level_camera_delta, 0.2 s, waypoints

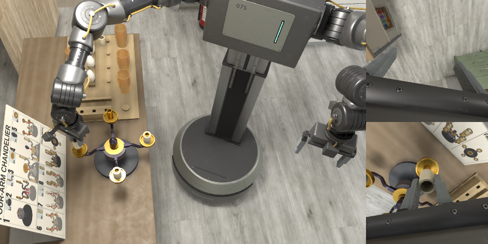R -302 1172 640, 0 100 0, -88 0 48, 28. L 448 925 479, 0 100 0, 94 0 -34, 110. Base. Camera 1369, 5 85 53, 100 -6 0

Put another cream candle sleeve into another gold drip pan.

R500518501500500500494 L500500500 B500500500
